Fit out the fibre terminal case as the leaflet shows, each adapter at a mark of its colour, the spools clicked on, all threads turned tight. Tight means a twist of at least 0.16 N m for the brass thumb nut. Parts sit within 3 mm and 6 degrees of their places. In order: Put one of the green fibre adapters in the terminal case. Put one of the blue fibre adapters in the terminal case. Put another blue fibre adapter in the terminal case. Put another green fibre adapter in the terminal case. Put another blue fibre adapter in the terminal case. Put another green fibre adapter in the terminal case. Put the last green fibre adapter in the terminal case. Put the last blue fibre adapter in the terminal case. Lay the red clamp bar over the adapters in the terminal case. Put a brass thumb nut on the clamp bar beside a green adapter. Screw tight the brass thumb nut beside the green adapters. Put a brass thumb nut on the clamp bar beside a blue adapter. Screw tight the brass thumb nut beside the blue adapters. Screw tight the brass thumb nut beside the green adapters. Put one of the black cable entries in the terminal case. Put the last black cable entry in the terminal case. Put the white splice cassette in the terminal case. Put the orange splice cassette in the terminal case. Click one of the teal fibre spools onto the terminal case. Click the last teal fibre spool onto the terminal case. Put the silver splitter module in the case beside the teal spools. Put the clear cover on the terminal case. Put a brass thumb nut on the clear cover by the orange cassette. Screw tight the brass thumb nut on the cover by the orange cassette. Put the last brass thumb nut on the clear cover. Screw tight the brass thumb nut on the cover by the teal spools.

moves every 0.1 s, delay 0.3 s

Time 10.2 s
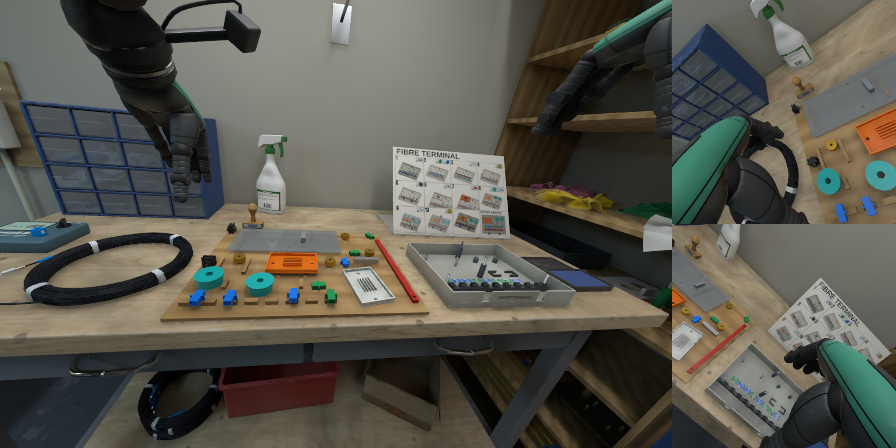C522 R578491324500600500472500596096t515488623i521606624m504606625r487607622l472604602e612515268 L446521329500600500530500405096t515512623i521394624m504394625r487393622l472396602e405514249 E483506

hold
R500497499 L500497499
R500492498e501492496 L500492498e502500503
R501486497501500500500e502486494 L501485498501500500500e504497503
R501479496e502481495 L501478498e506491502
R501477497e500478498 L501476497e508486500
R500472498e498474499 L501472498e509481499
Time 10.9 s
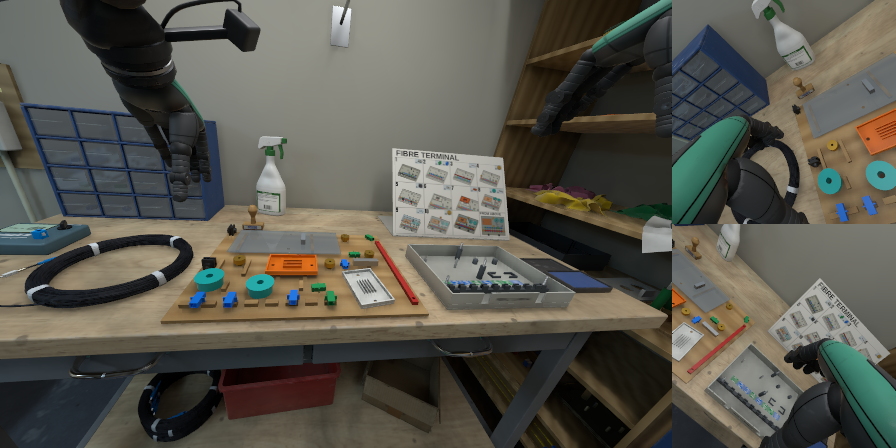C522 R578491324500600500471500596096t515488623i521606624m504606625r487607622l472604602e612516268 L446521330500600500530500405096t515512623i521394624m504394625r487393622l472396602e405516250 E483506

R500471499e496474500 L500472499e510480499
R500474500e497476500 L500475500e509481498
R500476501e498477499 L500477501e508481498
R500478501e499478498 L500477501e507480497
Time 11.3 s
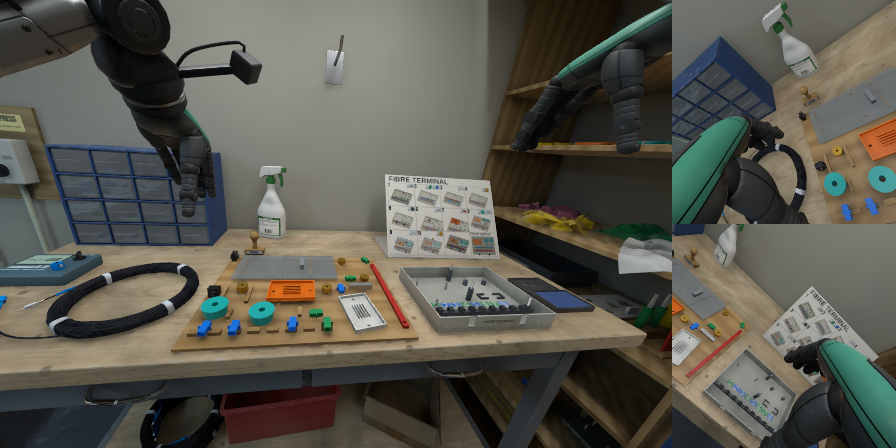C519 R576493330500600501471499596096t515488623i521606624m504606625r487607622l472604602e609519274 L444523335500600501530501405096t515512623i521394624m504394625r487393622l472396602e406523256 E483506

R500478500501500500500e499478498 L500477500e507480496
R500479500e500480498 L500480500e506482497
R500477500e498478498 L500478500e506481497
R499480500e498480498 L500480500e506482497
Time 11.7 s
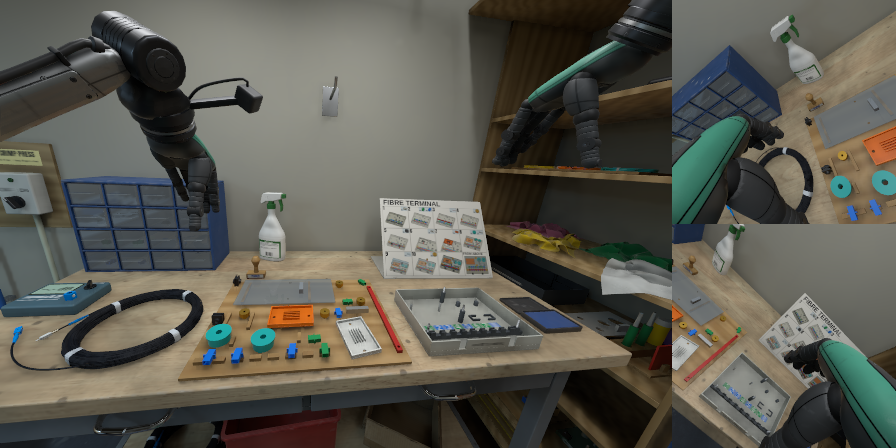C516 R574495336500600500471500596096t515488623i521606624m504606625r487607622l472604602e606521280 L442525341500600501530501405096t515512623i521394624m504394625r487393622l472396602e408527261 E483506

R499484500e499484499 L500484500e505485498
R500483501e499483499 L500484501e505485498
R500482501e499481498 L500482501e505484498
R500483500e499482499 L500483500e505485498
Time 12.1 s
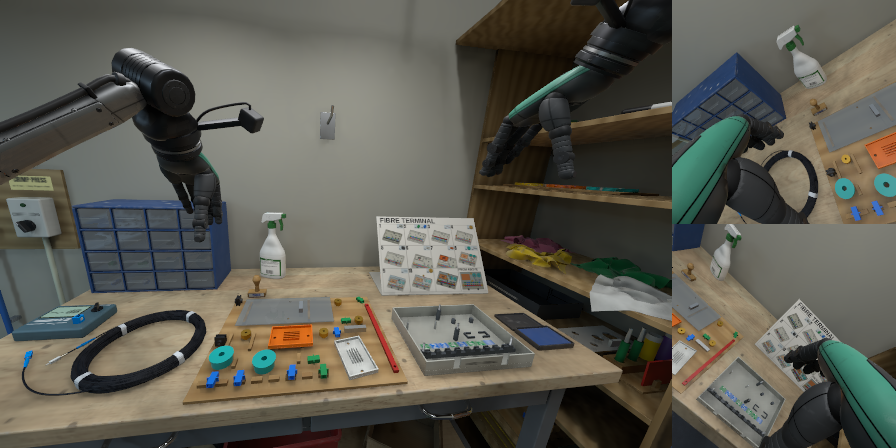C513 R573497341500600501471499596096t515488623i521606624m504606625r487607622l472604602e604522284 L440527346500600501530501405096t515512623i521394624m504394625r487393622l472396602e410529265 E483506

R500482500e499481499 L500482500e506485498
R499479501499500500500e497479499 L500479500e507482498
R500481501e498479499 L499482501e506484499
R500481501e499480499 L500482501e507485499
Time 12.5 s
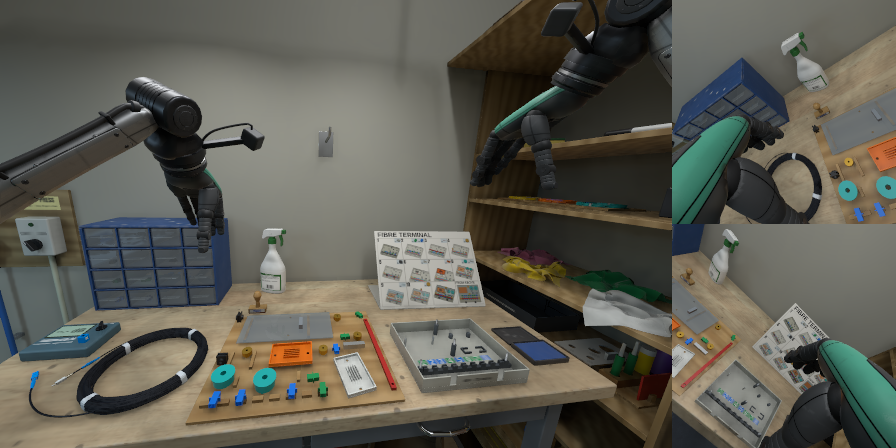C512 R571499345500600501471499596096t515488623i521606624m504606625r487607622l472604602e602525287 L439529350500600501530501405096t515512623i521394624m504394625r487393622l472396602e411532268 E483506

R499483501e501481498 L500484501e506485499
R499487501e502485498 L500488501e505489500
R500494501e502492498 L499494501499500500500e506497501
L500499500e505502503
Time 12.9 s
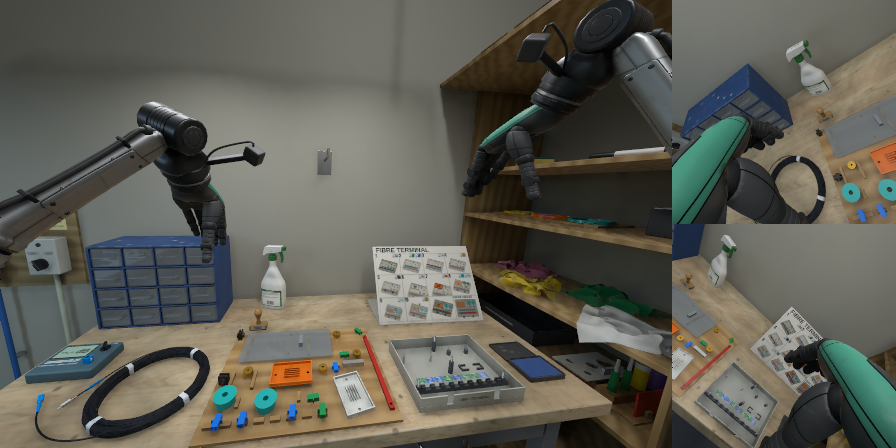C510 R570501348500600500471500596096t515488623i521606624m504606625r487607622l472604602e601525290 L438531353500600501531501405096t515512623i521394624m504394625r487393622l472396602e413534271 E483506

hold
hold
hold
hold
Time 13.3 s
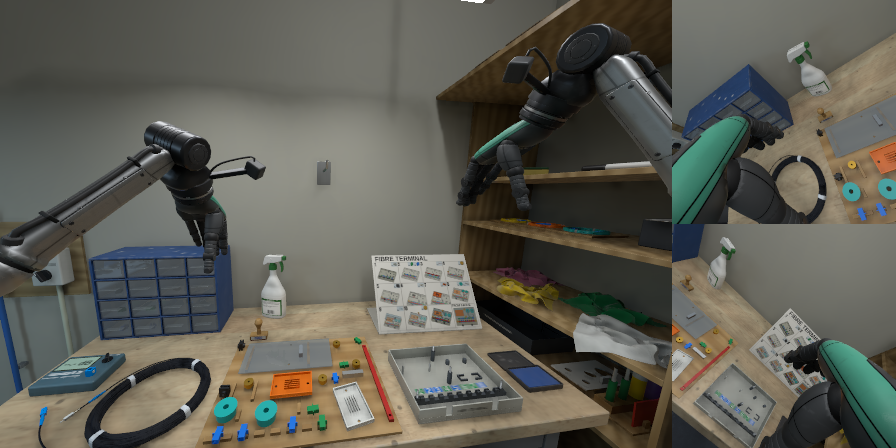C509 R569504351500600500471500596096t515488623i521606624m504606625r487607622l472604602e601527292 L437535356500600500531500405096t515512623i521394624m504394625r487393622l472396602e414538273 E483506

L493498489
L485499478500499500500
R499499500 L475499466500498500500
L471499459500497500500e461507474
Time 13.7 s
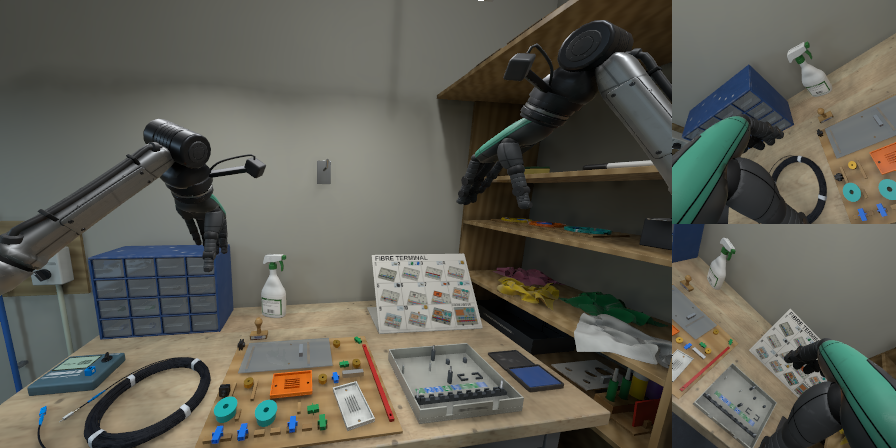C509 R569504351500600500471500596096t515488623i521606624m504606625r487607622l472604602e601527292 L437534355500600500531500405096t515512623i521394624m504394625r487393622l472396602e414538273 E483506

L473499462e463499472
L479499469499498500500e470495473
L483499474e476495476
L484499476499499499500e478495476
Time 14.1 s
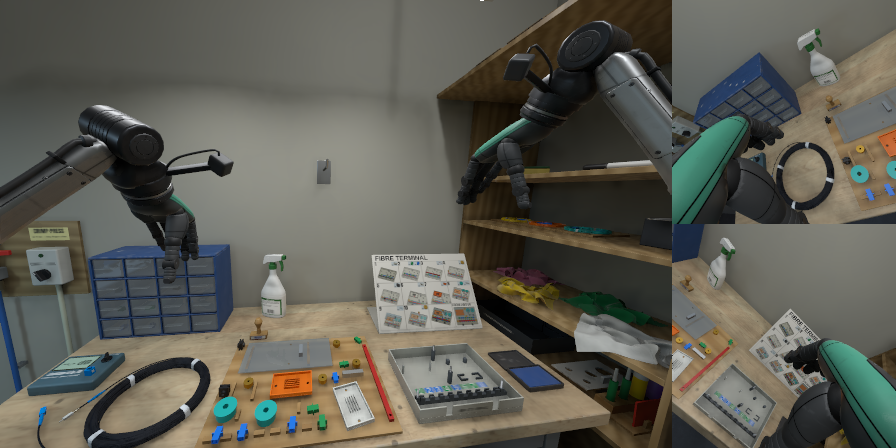C509 R569504351500600500471500596096t515488623i521606624m504606625r487607622l472604602e600527291 L429534343500600501533501406096t515512623i521394624m504394625r487393622l472396602e403542266 E483506

L484500476499499499500e479497475
L483498475500498500500e480494473
L482499475e481494473
L482498475500498500500e483495471
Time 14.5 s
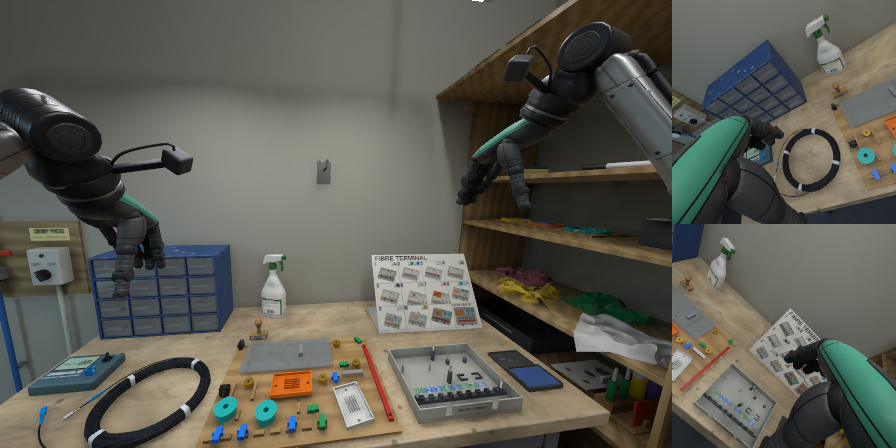C509 R569504351500600500471500596096t515488623i521606624m504606625r487607622l472604602e600527292 L420534330500600500535500406096t515512623i521394624m504394625r487393622l472396602e391540256 E483506

L483500475e486497475
L484499475499499500500
L483499476499499500500
L483499476
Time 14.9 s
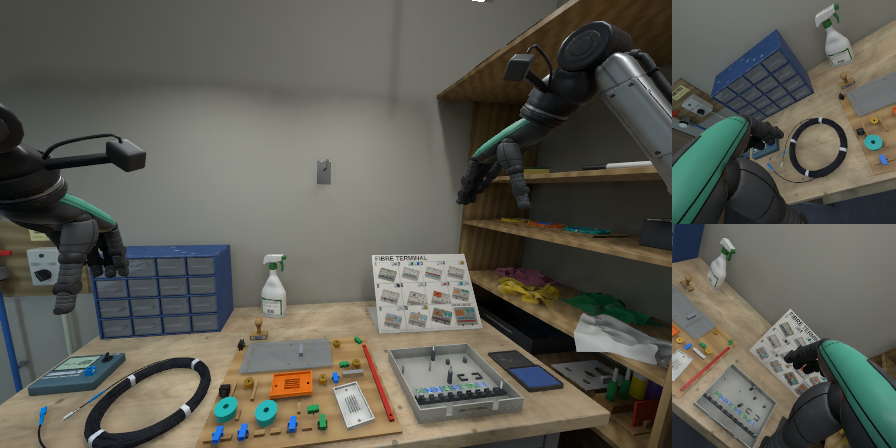C509 R569504351500600500471500596096t515488623i521606624m504606625r487607622l472604602e601527292 L414534321500600501537501407096t515512623i521394624m504394625r487393622l472396602e384538244 E483506

L483499475500498500500
L483499475
L483500475499498499500
L483500475
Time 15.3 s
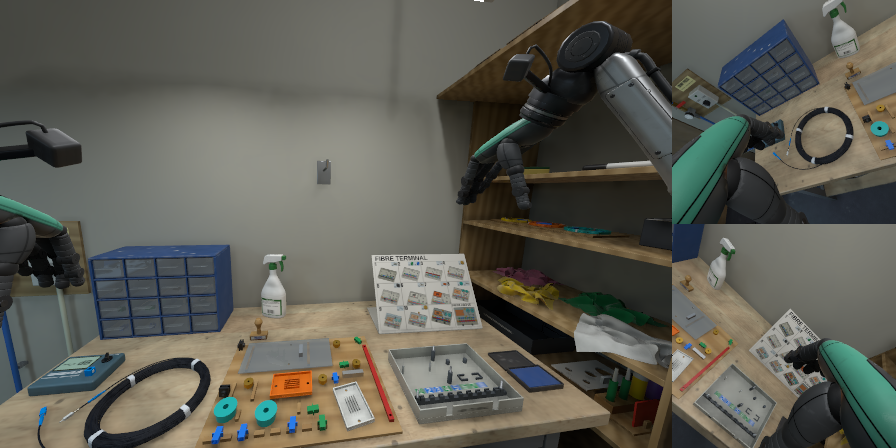C509 R569504351500600500471500596096t515488623i521606624m504606625r487607622l472604602e600527291 L406534310500600500539501408096t515512623i521394624m504394625r487393622l472396602e379539234 E483506

L483500476500499500500
L483499476500498500500
L483499475
L482499474500498500500
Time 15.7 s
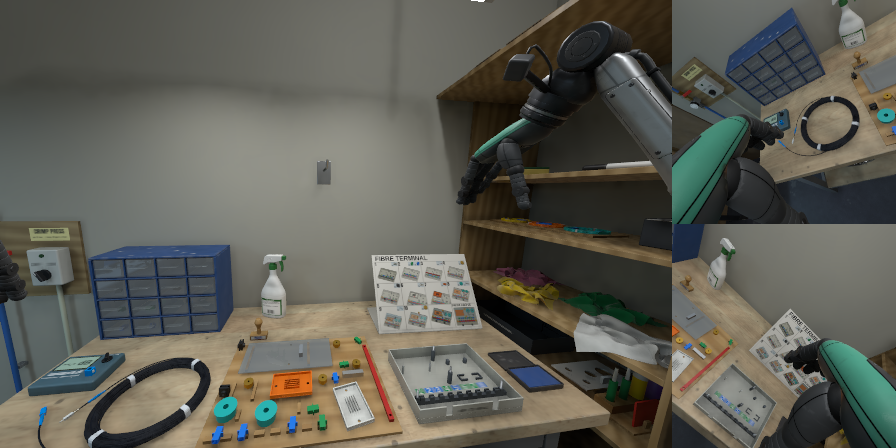C509 R569504351500600500471500596096t515488623i521606624m504606625r487607622l472604602e600527292 L399534299500600500541500409096t515512623i521394624m504394625r487393622l472396602e376541224 E483506

L478500468
L474499463500498500500
L477499467500498500500
L483499476
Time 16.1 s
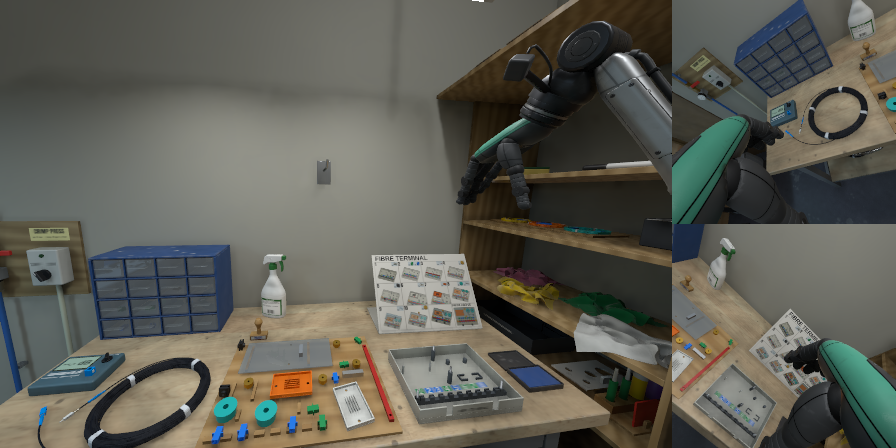C509 R569504351500600500471500596096t515488623i521606624m504606625r487607622l472604602e600527292 L392534288500600501544501410096t515512623i521394624m504394625r487393622l472396602e374543212 E483506

L491499488499499500500
hold
L500500501
hold
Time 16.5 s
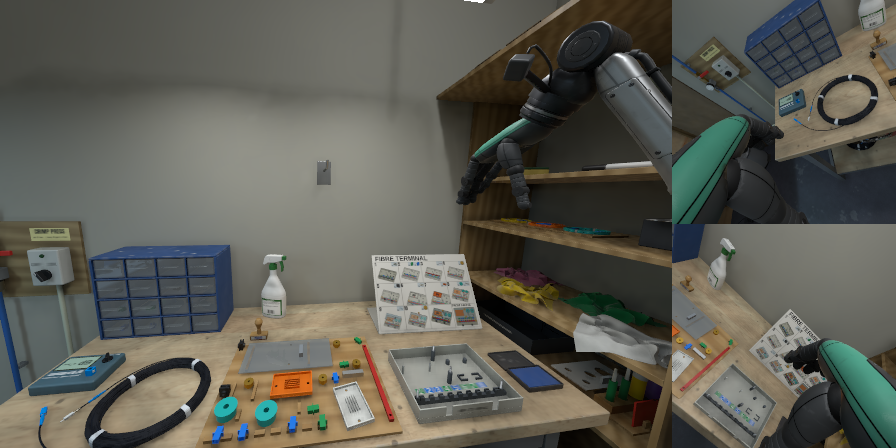C509 R569503351500600500471500596096t515488623i521606624m504606625r487607622l472604602e601527292 L384534276500600501545501411096t515512623i521394624m504394625r487393622l472396602e375544197 E483506

L500500499
B504501496
B511503489
B518506481
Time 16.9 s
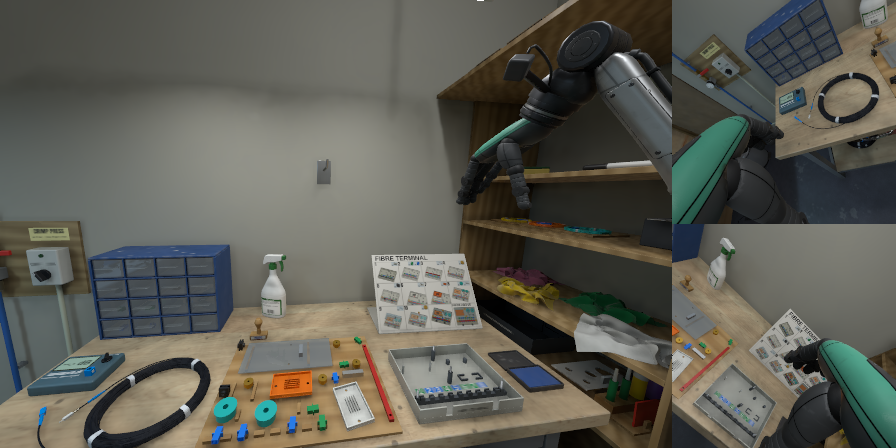C509 R569504351500600500471500596096t515488623i521606624m504606625r487607622l472604602e600527291 L384534276500600500546500411096t515512623i521394624m504394625r487393622l472396602e375544196 E483506

B525508474
B532510468
B537511463
B540512459
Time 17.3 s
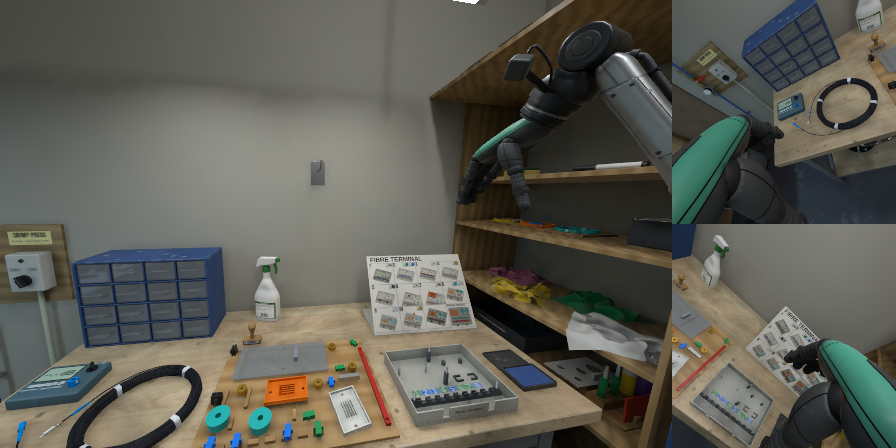C509 R569504351500600500471499596096t515488623i521606624m504606625r487607622l472604602e600527292 L384534276500600500546501411096t515512623i521394624m504394625r487393622l472396602e375544194 E483506

B542512457
B542513456
B541512457
B539512460
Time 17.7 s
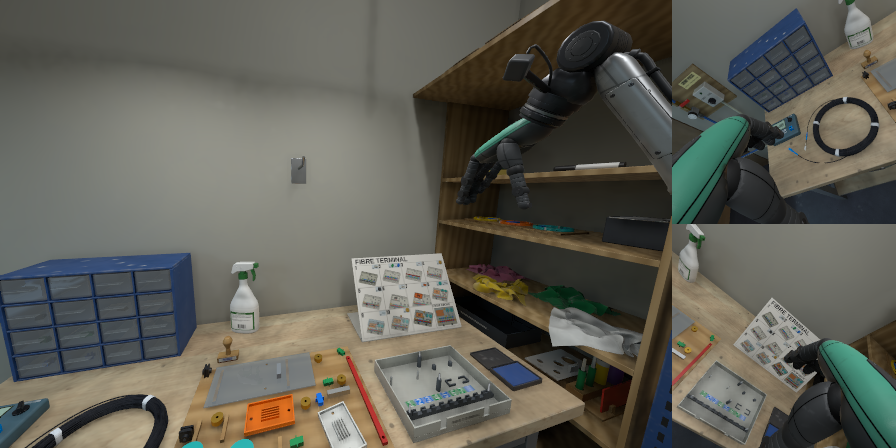C509 R569504351500600500471500596096t515488623i521606624m504606625r487607622l472604602e601527291 L384534276500600500546500411096t515512623i521394624m504394625r487393622l472396602e377544192 E483506

B535510465
B529509471
B522507478
B514505485
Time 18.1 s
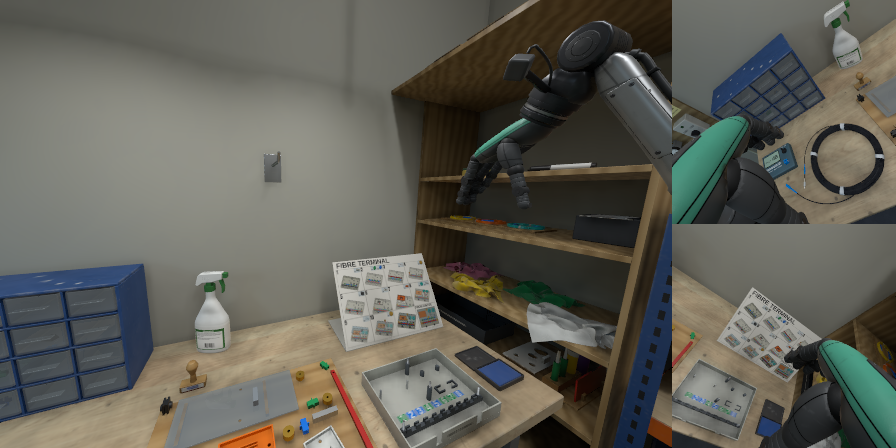C509 R569504351500600500471500596096t515488623i521606624m504606625r487607622l472604602e601527291 L384535276500600500546500411096t515512623i521394624m504394625r487393622l472396602e375544196 E483506

hold
hold
hold
hold
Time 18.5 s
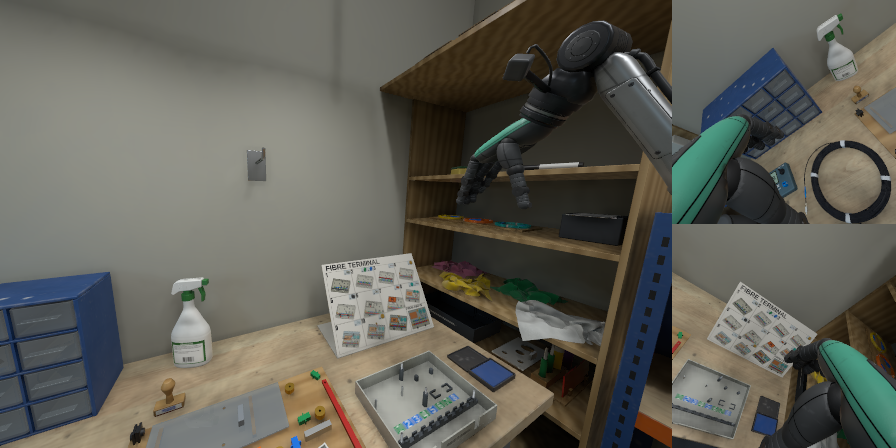C509 R569504351500600500471500596096t515488623i521606624m504606625r487607622l472604602e601527291 L384535276500600500546500411096t515512623i521394624m504394625r487393622l472396602e375544194 E483506

hold
hold
hold
hold
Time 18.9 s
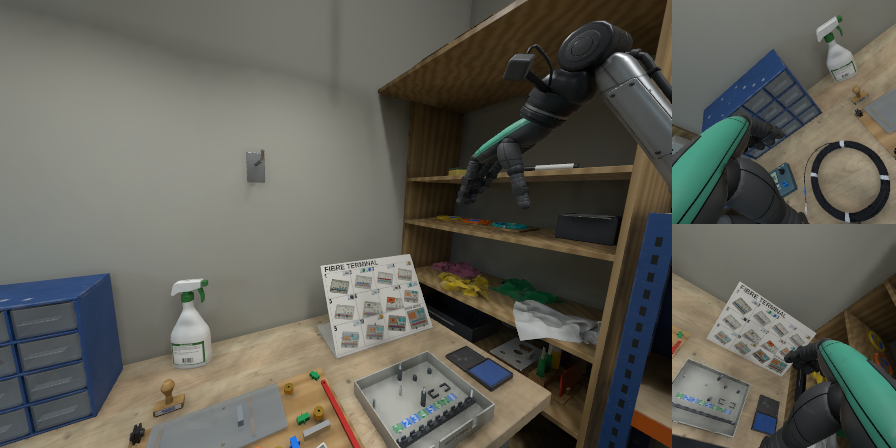C509 R569503351500600500471500596096t515488623i521606624m504606625r487607622l472604602e600527292 L384534276500600500546500411096t515512623i521394624m504394625r487393622l472396602e374544196 E483506

hold
E500506
E500528
E499561
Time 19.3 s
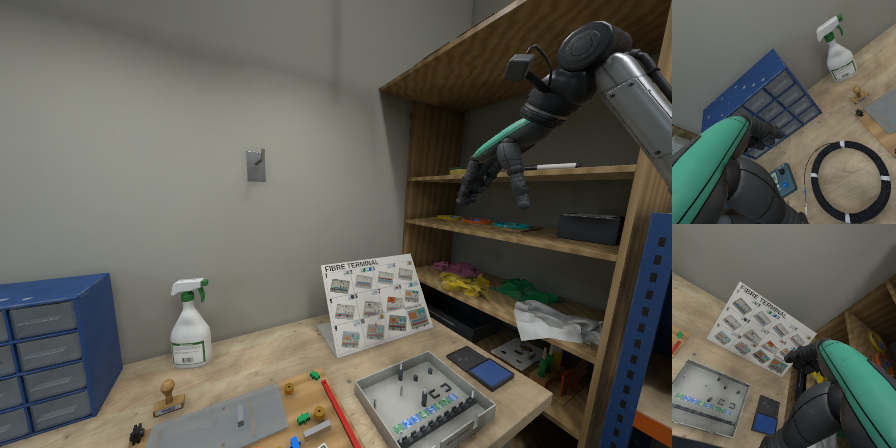C509 R569504351500600500471500596096t515488623i521606624m504606625r487607622l472604602e600527292 L384534276500600500546500411096t515512623i521394624m504394625r487393622l472396602e375544196 E483506

E498595
E498620
E498629
E498621
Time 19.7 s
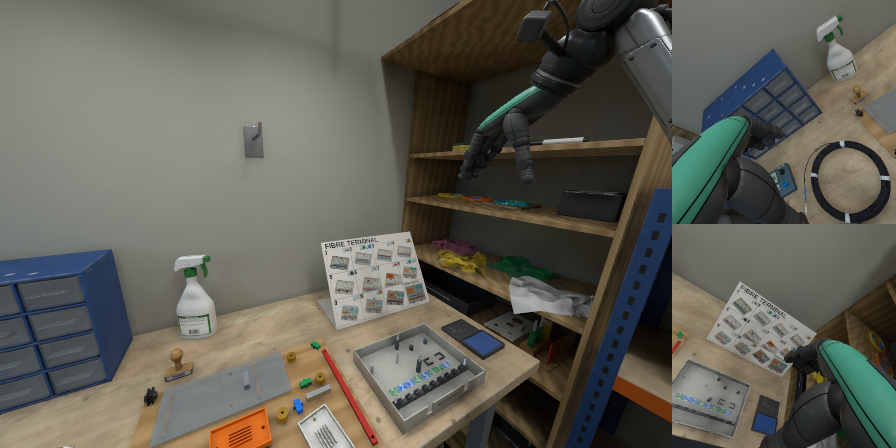C517 R569500351500600500470500596096t515488623i521606624m504606625r487607622l472604602e600523292 L384531275500600500546500411096t515512623i521394624m504394625r487393622l472396602e375540195 E483513

E499597
E499561
hold
hold
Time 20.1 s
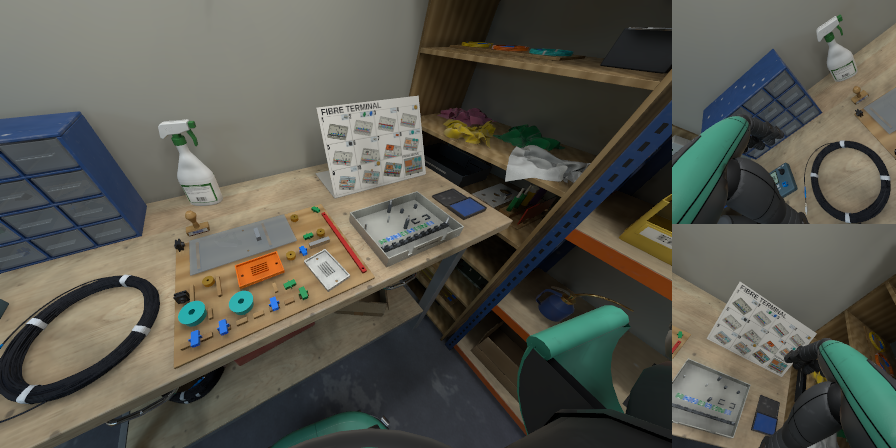C546 R567487356500600500469500595096t515488623i521606624m504606625r487607622l472604602e599511297 L383518276500600500548500412096t515512623i521394624m504394625r487393622l472396602e375528196 E483543

hold
hold
hold
hold
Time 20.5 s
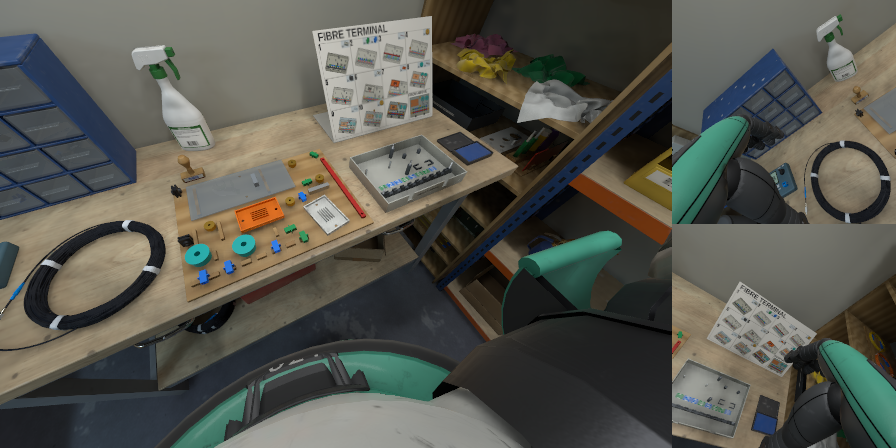C555 R566484358500600500468500595096t515488623i521606624m504606625r487607622l472604602e599507299 L382515278500600500548500412096t515512623i521394624m504394625r487393622l472396602e375524198 E482552

hold
Ri499500500m500493500r500499500
Ri497500500m500467494r500480501l501492504
Ri495500500m501444473r501448487l503463506
Ri495500500m502448456r502437457l507439486
Rm501471460r502457447l507445457
Rr502485460l504472453
Rm501498493r501498486l501496471
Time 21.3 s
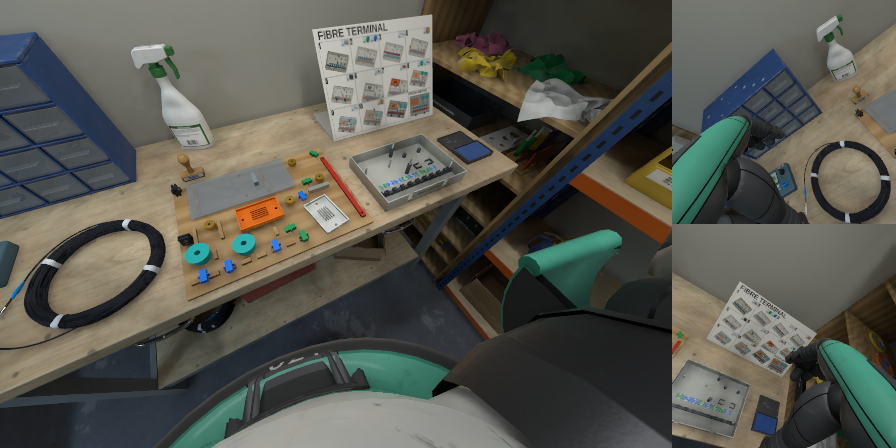C555 R566484358500600500468500595092t515488623i519606624m504585623r487595623l472600605e599507299 L382515278500600500548500412096t515512623i521394624m504394625r487393622l472396602e375524198 E482552

Rm501499494r500500498l500501493
Rr500500497l501501497
Rm500500497r500500498l500500498
Rr500500498
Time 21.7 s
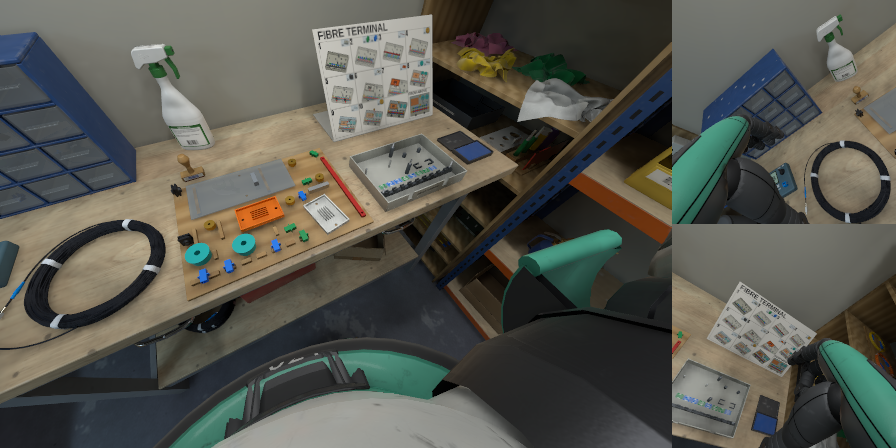C555 R566484358500600500468500595072t515488623i515605624m506544579r490540569l478538563e599507299 L382515278500600500548500412096t515512623i521394624m504394625r487393622l472396602e375524198 E482552

Rr500500498
hold
Rr500500499
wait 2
R491511499t500505502i500490502e506504496
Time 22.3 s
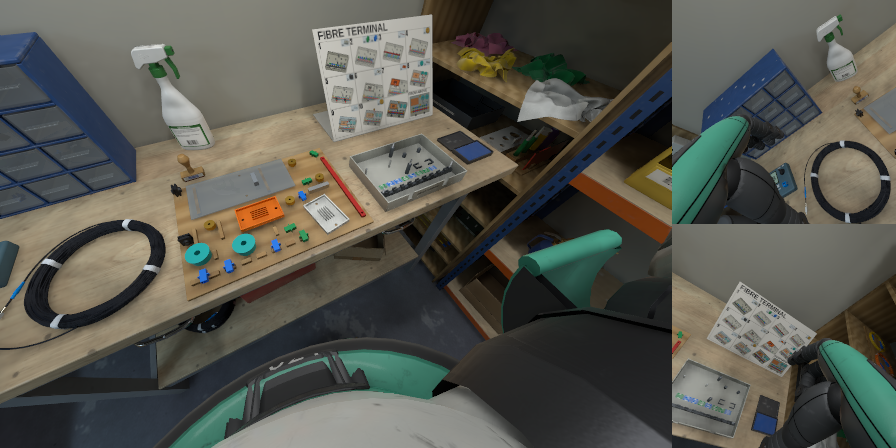C555 R566484358500600500468500595072t515488623i515605624m506543574r490540567l479539560e599507299 L382515278500600500548500412096t515512623i521394624m504394625r487393622l472396602e375524198 E482552

R481523497500499500500t500510502i500484502e511511494
R471534496500498500500t500511501i500484501e513516493
R467539495t500512500i500489500
R470536496499498501500t500510500i500489500
R476528497t500511500i500488500
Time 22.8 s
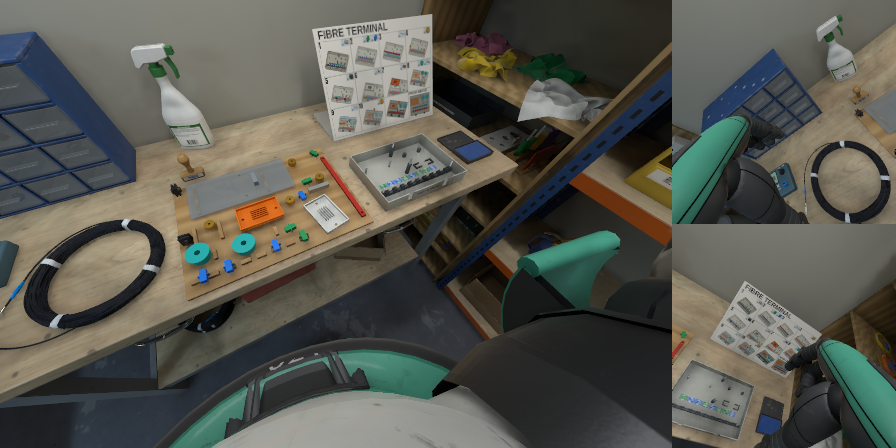C555 R562489358500600500468500595062t515492624i515596626m506543574r490540566l479539560e601509298 L382515278500600500548500412096t515512623i521394624m504394625r487393622l472396602e375524198 E482552

R480523497t500512500i500488500
R481522497500499500500t500510500i500495500
R481522497t500510500i500497500
R481523497500499500500t500502499i500494499
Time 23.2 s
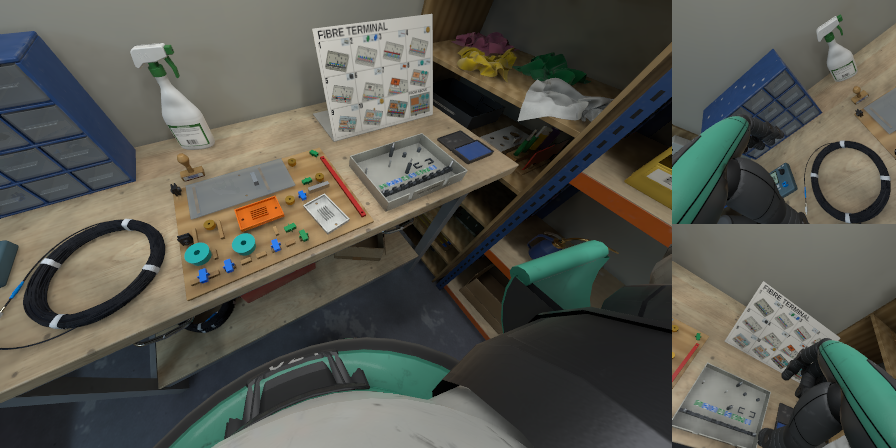C555 R549504356500600500466500594038t515508625i515579626m506543574r490540566l479539560e605515296 L382515278500600500548500412096t515512623i521394624m504394625r487393622l472396602e375524198 E482552

R481523497t501514498i502482496m500500497r500501498l500501498
R481522497499499501500t500501500i499500500m500501500r500501500l501500500
R481522497499499501500t500508499i500497499m500500499r500500499l501500500
R481522497500499500500t499497501i499510502m500500502r500500501l500500501
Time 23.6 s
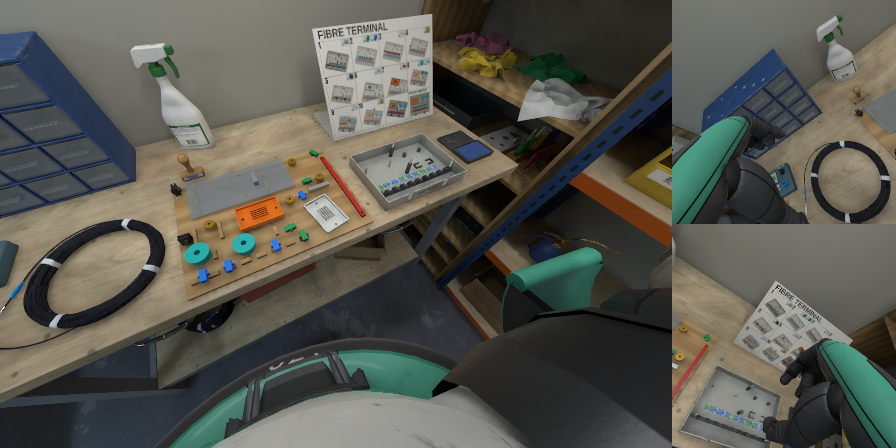C555 R541513355500600501465500594025t515517624i515572625m506543574r490540566l479539560e606518296 L382515278500600500548500412096t515512623i521394624m504394625r487393622l472396602e375524198 E482552

R481523496500499500500
R481523495500499500500m500500501
R482522495t500498500
R482522494500498500500
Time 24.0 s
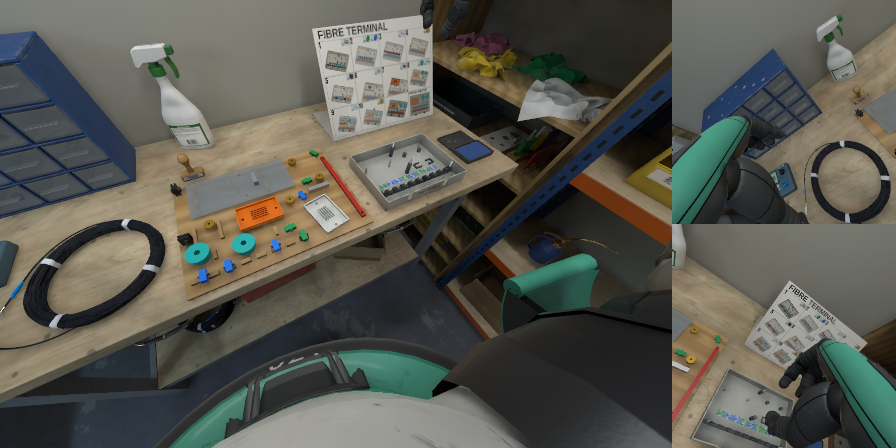C555 R533522353500600500463500593019t515523624i515570625m506543574r490540566l479539559e605521297 L382515278500600500548500412096t515512623i521394624m504394625r487393622l472396602e375524198 E482552

R482522493
R482523493
R483523493500499501500
R483523492
